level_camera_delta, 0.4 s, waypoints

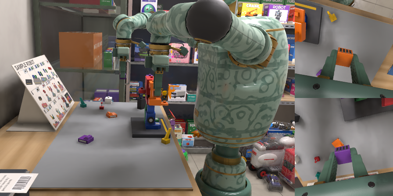R -100 195 1146, 0 100 0, 9 0 -100, 27. L 41 194 845, -1 100 0, 9 0 -100, 27. Base. Camera 416, 1 25 97, 100 -5 0

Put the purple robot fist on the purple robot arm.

R582442491500500499473 L500500500500500500473 B500500500
